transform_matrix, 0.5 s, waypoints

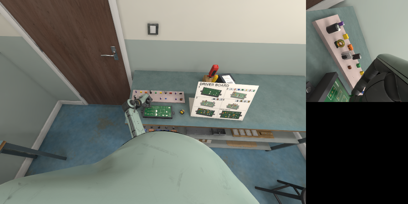R 588 159 69, 12 -56 -82, 99 14 6, 0, tips 20 47 149, 22 66 151, 8 54 76, -13 51 67. Base. Camera 97 17 913, 53 12 -84, 23 -97 0
matrix: -0.084 0.989 0.125 0.588 0.818 0.140 -0.557 0.159 -0.568 0.055 -0.821 0.069; gripper: 0.000; thumb: 0.020 0.047 0.149; index: 0.022 0.066 0.151; middle: 0.008 0.054 0.076; ring: -0.013 0.051 0.067
base: 0.000 0.000 0.000

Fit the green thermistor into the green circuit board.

matrix: -0.082 0.990 0.116 0.579 0.817 0.134 -0.561 0.161 -0.570 0.048 -0.820 0.068; thumb: 0.021 0.056 0.146; index: 0.024 0.057 0.148; ring: -0.014 0.051 0.067
base: 0.000 0.000 0.001
